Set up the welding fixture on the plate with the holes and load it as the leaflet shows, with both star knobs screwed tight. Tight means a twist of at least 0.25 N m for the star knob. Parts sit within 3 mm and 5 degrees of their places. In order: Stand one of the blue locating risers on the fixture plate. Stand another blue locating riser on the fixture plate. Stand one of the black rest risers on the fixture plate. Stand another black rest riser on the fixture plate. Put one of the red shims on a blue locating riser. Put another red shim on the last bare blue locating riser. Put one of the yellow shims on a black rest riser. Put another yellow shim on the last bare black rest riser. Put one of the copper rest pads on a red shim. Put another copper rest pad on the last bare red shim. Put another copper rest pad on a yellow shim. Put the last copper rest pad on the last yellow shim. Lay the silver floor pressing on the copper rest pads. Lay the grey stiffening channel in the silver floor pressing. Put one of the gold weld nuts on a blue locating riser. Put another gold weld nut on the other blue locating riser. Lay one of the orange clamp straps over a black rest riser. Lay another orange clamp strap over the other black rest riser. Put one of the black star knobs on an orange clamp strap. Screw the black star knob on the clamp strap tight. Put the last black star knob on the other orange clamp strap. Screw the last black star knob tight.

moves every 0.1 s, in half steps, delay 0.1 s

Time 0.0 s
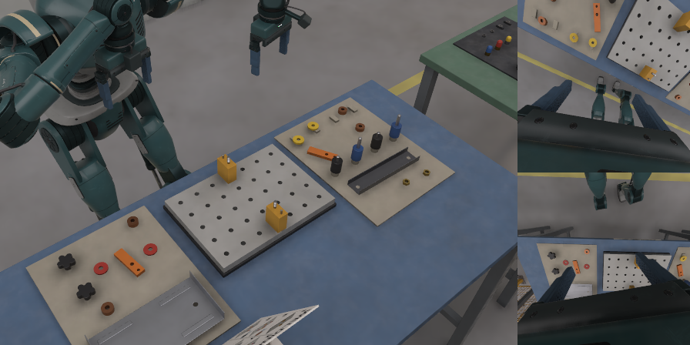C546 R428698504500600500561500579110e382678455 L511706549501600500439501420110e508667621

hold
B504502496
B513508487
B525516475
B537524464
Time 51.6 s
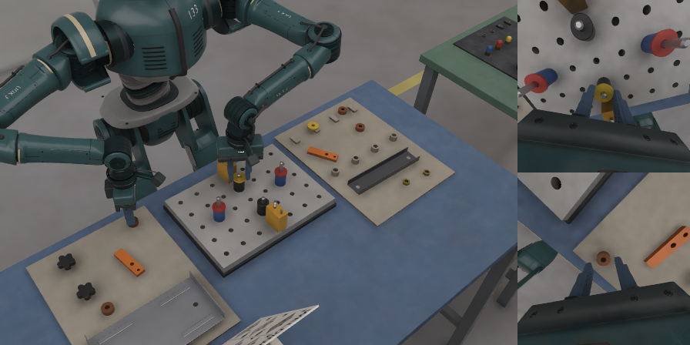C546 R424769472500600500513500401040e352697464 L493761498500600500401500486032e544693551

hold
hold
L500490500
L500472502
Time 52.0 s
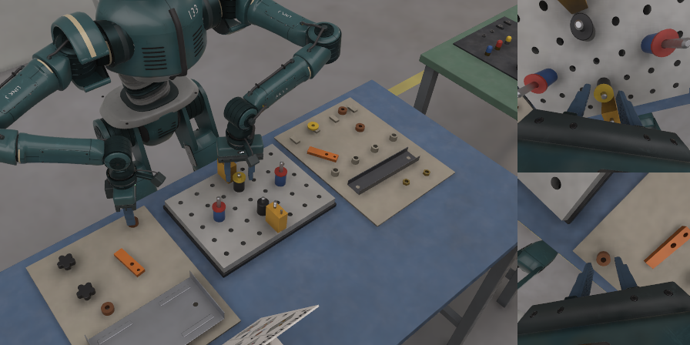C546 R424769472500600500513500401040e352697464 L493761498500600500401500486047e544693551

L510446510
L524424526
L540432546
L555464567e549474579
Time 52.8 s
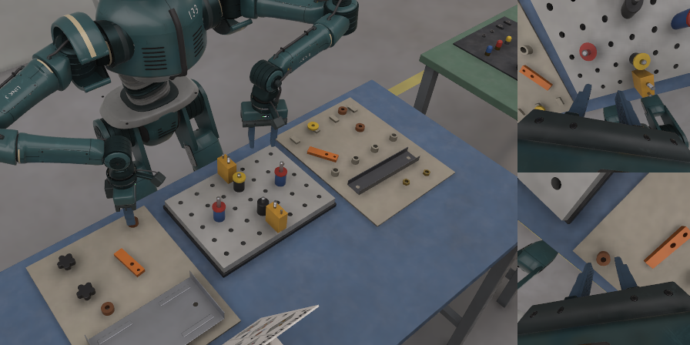C546 R424769472500600500513500401040e352697465 L509748518500600500401500486044e556685572

L569528585500500500500
L569528585
L569528585
L571528585
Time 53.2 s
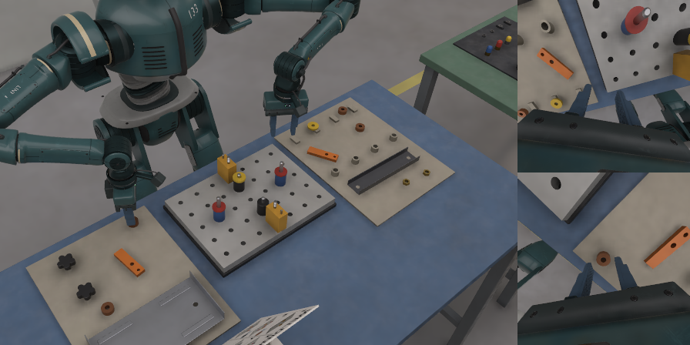C546 R424769472500600500513500401040e352697464 L523754536499600499401499486044e561688596

L571528587
L571528587500500498500
L567530585
L565532579
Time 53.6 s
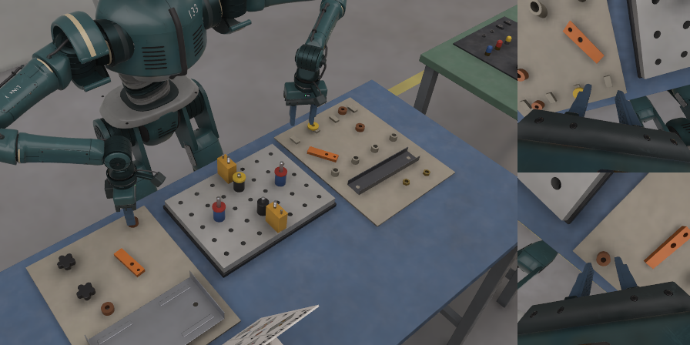C546 R424769472500600500513500401040e352697464 L537760554499600499401499486044e558691622

L553534565502500498500
L534532540
L516522520
L506510506
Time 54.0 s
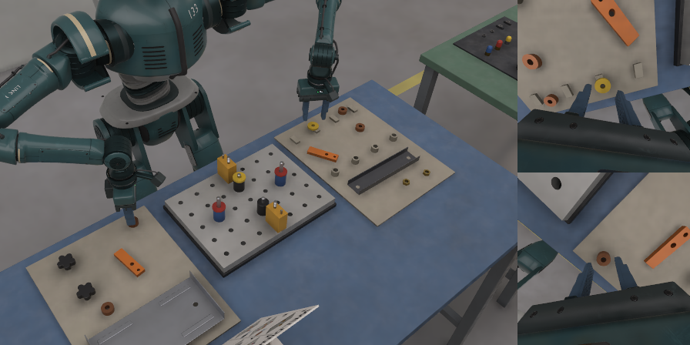C546 R424769472500600500513500401040e352697464 L546767565500600500401500487044e552692637

hold
hold
L500500500
L500508500
L498522498
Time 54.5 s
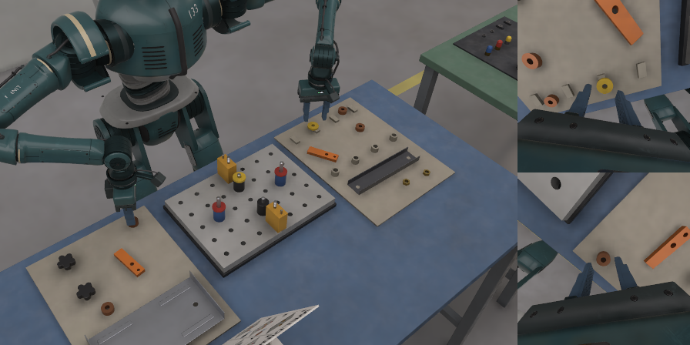C546 R424769472500600500513500401040e352697464 L547768566500600500401500487044e552692637

L496532498
L496534498
L498526500500500500460
L500514500500500500460
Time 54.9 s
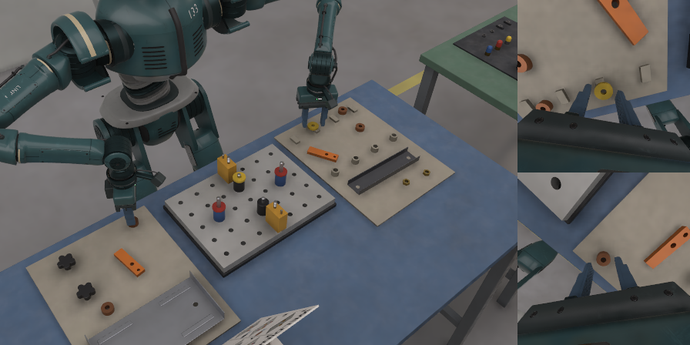C546 R424769472500600500513500401040e352697464 L546774565500600500401500486042e553693635

L500504500500500500462
hold
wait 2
L500490498
L498470494
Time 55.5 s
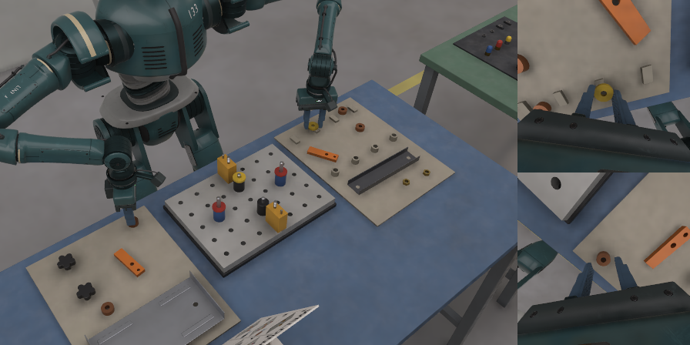C546 R424769472500600500513500401040e352697464 L546775565500600500401500486032e553694635

L488450474
Re500502500 L475440444e522486452
L463440416
L457448402
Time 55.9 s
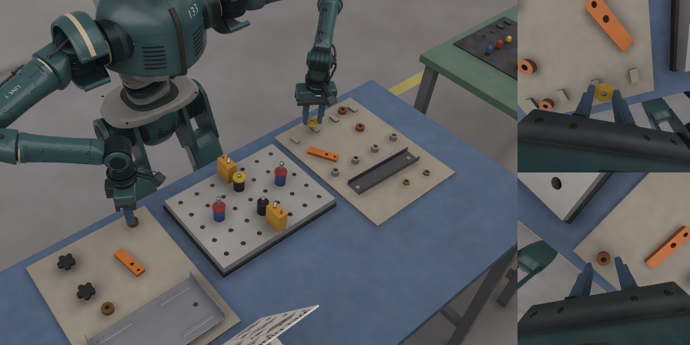C546 R424769472500600500513500401040e352697464 L544766560500600500401500486032e555692631

L453456400500500502500
L453458398
L453458398e509478382
L453458398e499476382
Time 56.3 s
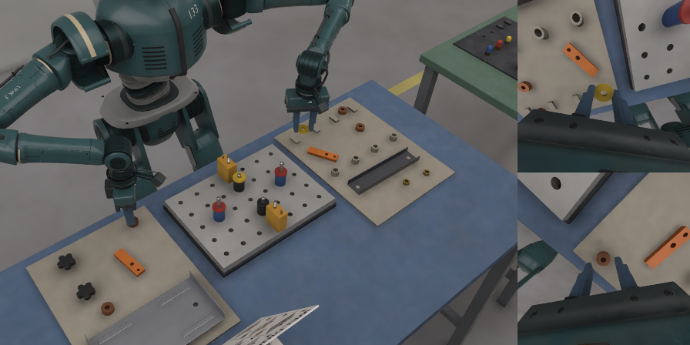C546 R424769472500600500513500401040e352697464 L535756539500600500401500486032e561690608

L453460400e491480388
L453462400e481480390
L453468396
L453484394
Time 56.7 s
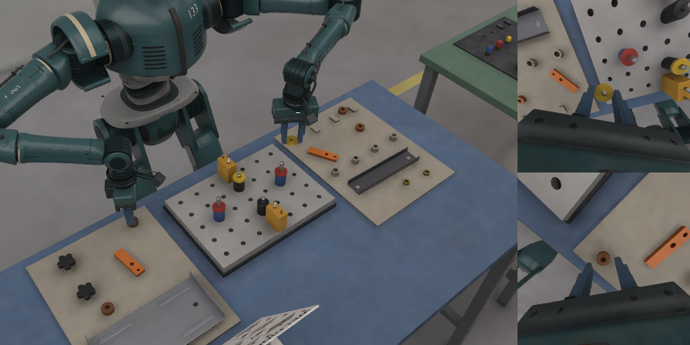C546 R424769472500600500513500401040e352697464 L526747518500600500401500486032e560685584

L451498394498500502500
L451510394
L453520396
L455530400e437516409
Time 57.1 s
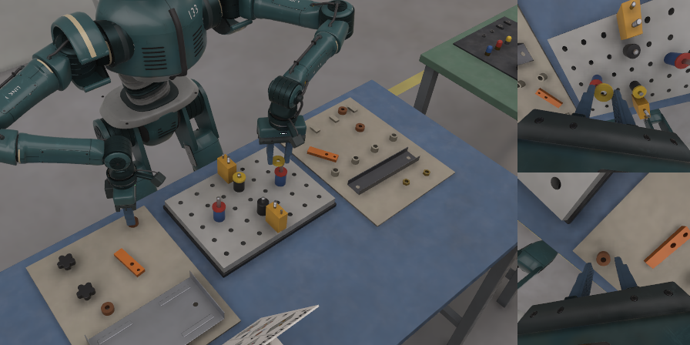C546 R424769472500600500513500401040e352697465 L517746499500600500401500486032e551685561

L463536420
L477538450
L492530476
L500516492500500500500
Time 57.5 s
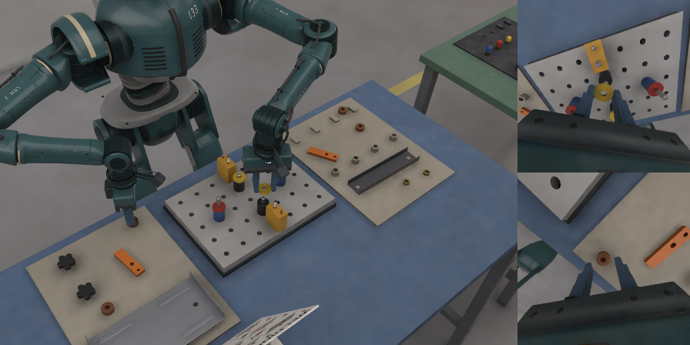C546 R424769472500600500513500401040e352697465 L508752479500600500401500486032e540689546

hold
hold
hold
R500514500 L500508502
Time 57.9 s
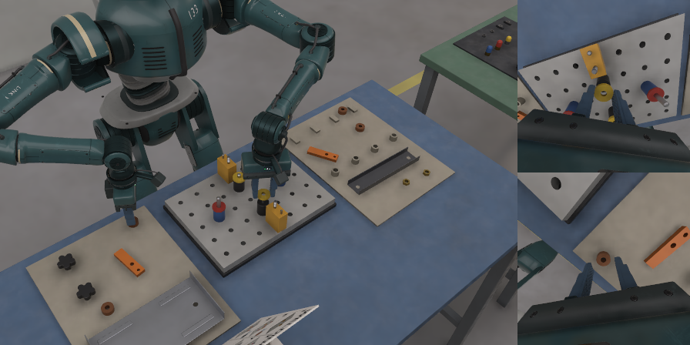C546 R424769472500600500513500401040e352697465 L508754478500600500401500486032e539690545

R500528500 L500516502
R500534500 L500522502
R500528500500500500460 L500524500
R500518500 L500522500
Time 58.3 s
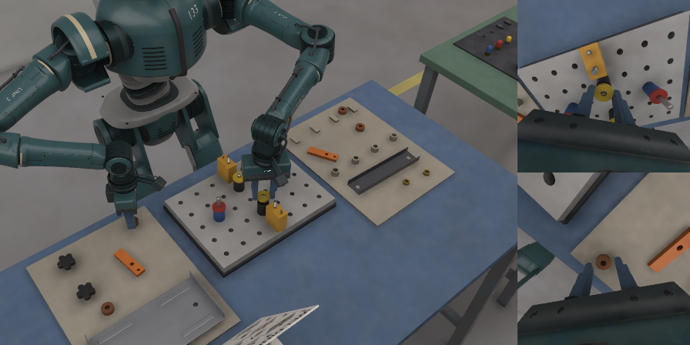C546 R424774472500600500513500401040e353699464 L508757478500600500401500486032e539692545

L500520500
hold
L500504500
hold
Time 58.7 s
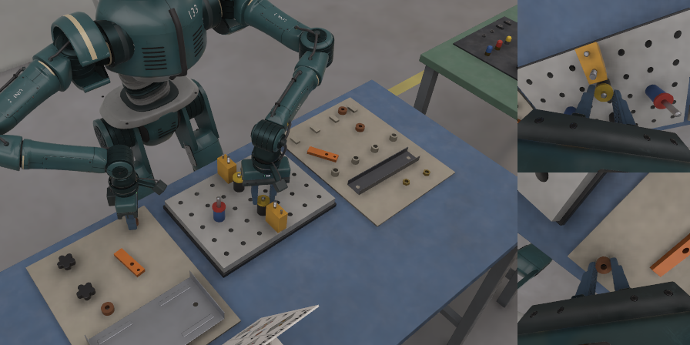C546 R424776472500600500513500401025e353699464 L508760478500600500401500486032e539694545

hold
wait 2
L500502500500500500514
L500502500500500500512
hold
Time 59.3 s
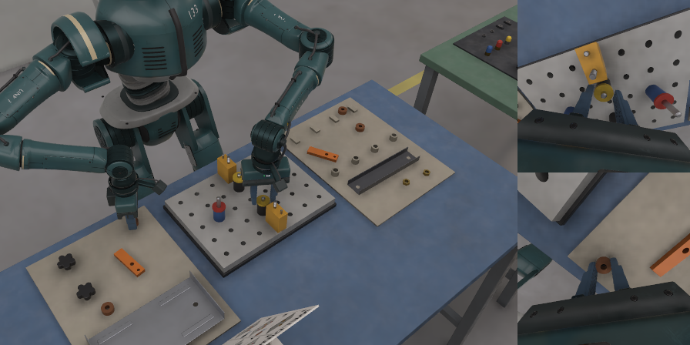C546 R424776472500600500513500401025e353700464 L508761478500600500401500486036e539694545

L500500500
R502490500 L502490502
R506472500 L504472502
R524450500 L516454518
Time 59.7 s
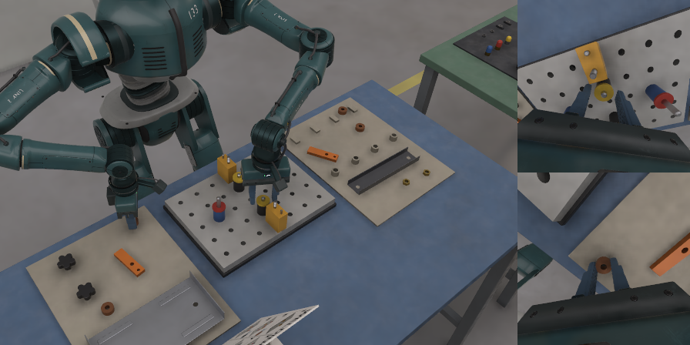C546 R425775472500600500513500401025e353699464 L509760479500600500401500486044e539694545

R554434501 L538444542
R580432501 L559446565500500500503e555462569
R596436499500500500500 L569458577e559466585
R602444499 L573472583500500500495e555482589
